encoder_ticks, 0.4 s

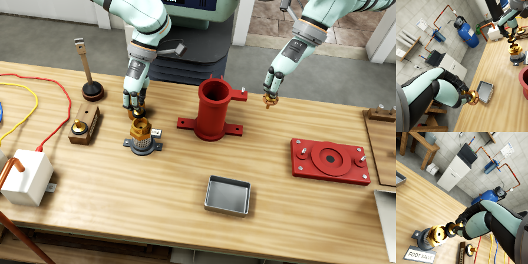R joints 129 45 -101 105 -129 91 -100, 549 -45 180, 0 0 -100, 96 -29 0, 5, tips 13 31 104, 18 48 105, 4 48 105. L joints 103 86 -61 103 125 -84 41, 551 253 302, 0 0 -100, -88 48 0, 5, tips 13 -30 104, 18 -48 105, 3 -47 105. Torso joints 157. Base. Camera 1055 132 803, -59 -3 -81, -14 99 7
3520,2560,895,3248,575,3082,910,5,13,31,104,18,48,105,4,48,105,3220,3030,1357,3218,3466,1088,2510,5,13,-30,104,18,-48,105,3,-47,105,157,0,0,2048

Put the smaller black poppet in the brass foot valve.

3512,2555,892,3248,567,3078,919,0,13,37,102,17,44,104,3,46,104,3220,3030,1357,3217,3466,1088,2509,0,13,-39,101,17,-42,103,4,-44,103,157,0,0,2048
